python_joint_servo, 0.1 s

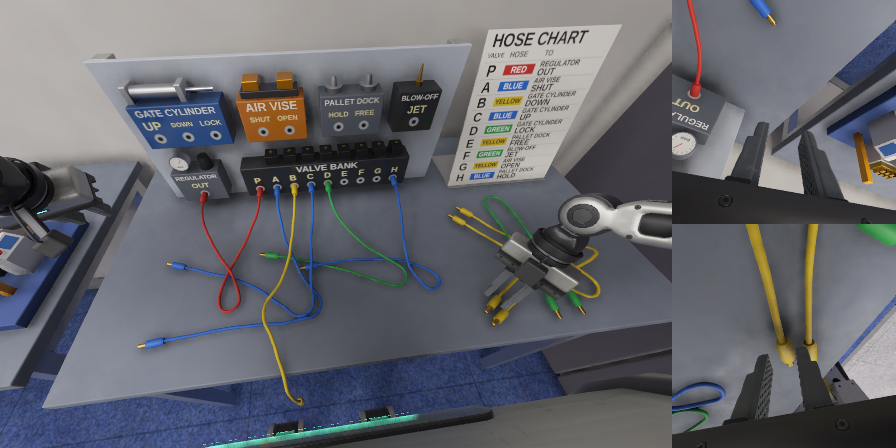R joints 82 85 -117 111 99 -61 -106, 269 -354 32, -19 29 -94, -84 -55 0, 24. L joints 110 79 -121 120 60 -65 69, 449 380 178, 47 17 -87, -34 94 0, 30. Torso joints 467. Base. Head -7 52. Camera 114 -9 513, 61 -8 -79, -12 -99 0
right.servo_j([1.431, 1.488, -2.046, 1.929, 1.726, -1.068, -1.846])
right.gripper.move(0.024)
left.servo_j([1.923, 1.378, -2.106, 2.090, 1.043, -1.143, 1.200])
left.gripper.move(0.030)
torso.move(0.467)
base.move(0.000, 0.000, 0.000)
head.move(-0.122, 0.907)

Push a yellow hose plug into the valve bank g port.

right.servo_j([1.406, 1.467, -2.057, 1.905, 1.728, -1.031, -1.857])
head.move(-0.123, 0.904)
